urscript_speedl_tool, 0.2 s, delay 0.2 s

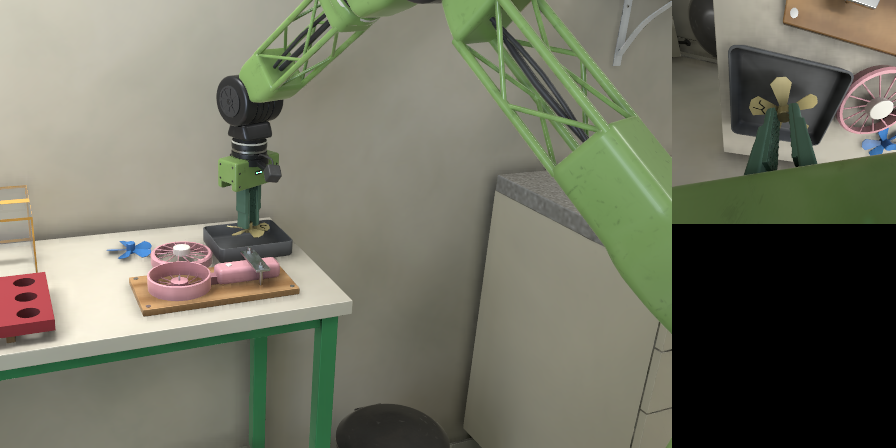R -136 507 1297, 0 100 0, -62 0 -78, 14. Camera 1369, 2 35 94, 100 -5 0

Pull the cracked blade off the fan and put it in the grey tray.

speedl(in_tool([0.000, -0.001, 0.054, 0.00, 0.00, 0.00]), a=5)
rq_move(255)
